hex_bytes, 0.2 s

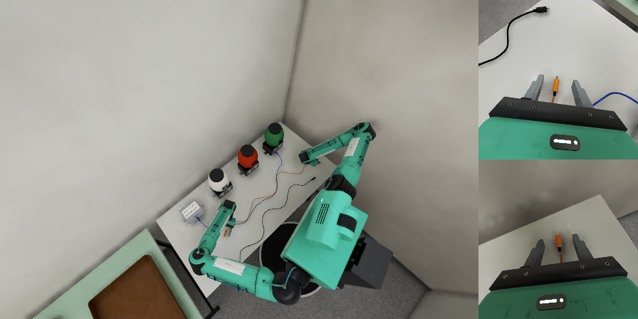R 483 1407 726, 60 74 30, 46 0 -89, 58. L -192 1408 208, -21 74 -64, -95 -1 31, 58. Base. Camera 2202, -6 88 47, 100 7 0

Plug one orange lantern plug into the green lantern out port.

7F97F28177F37FE808C7D800800800800800800784800800800
